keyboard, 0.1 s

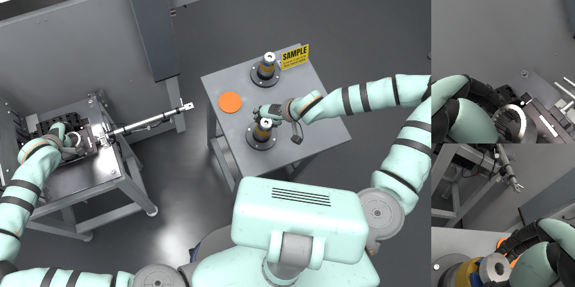R 166 1035 414, 1 100 -1, -90 1 43, 28, tips 10 18 104, 17 59 105, 3 58 105. L -393 1004 348, 15 99 6, 36 0 -93, 44, tips 13 -9 105, 17 -65 105, 3 -65 105. Base. Camera 1155, 1 95 32, 100 -1 0

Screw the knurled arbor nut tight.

R> e10 x15 L> x15
